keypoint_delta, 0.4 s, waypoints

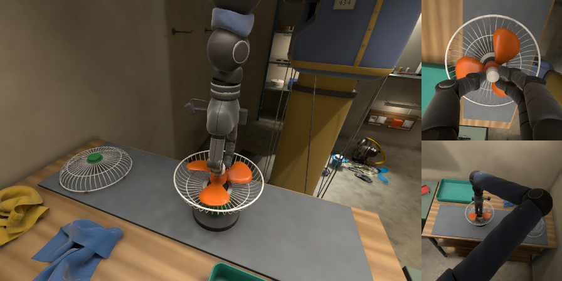R 35 304 391, 1 100 1, 28 -1 96, 19, tips 0 -22 176, 15 22 179, -15 18 177. Base. Camera 490, 2 51 86, 100 -4 0

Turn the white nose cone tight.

R497501501490499525511499472t500514494i500486495m500491497 B500500500
